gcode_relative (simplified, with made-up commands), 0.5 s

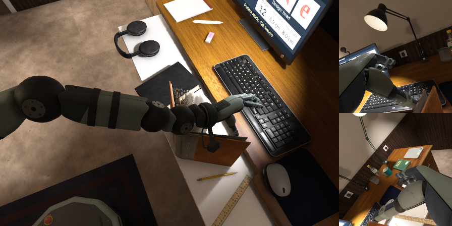R 524 -208 454, 85 50 -17, 43 -84 -32, 81, tips 13 -10 103, 18 89 104, 3 90 105, -11 90 102. L 800 51 263, 60 -35 -72, -79 -35 -50, 81, tips 13 10 103, 18 -89 104, 3 -90 105, -11 -90 102. Camera 512 -122 814, 16 44 -88, 92 -39 -2

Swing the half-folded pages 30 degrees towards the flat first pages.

T1 G91 G1 X0.2 Y-0.4 Z-0.1
T2 G91 G1 X-16.2 Y37.5 Z35.6 A0.2 B0.0 C3.2 S80.6
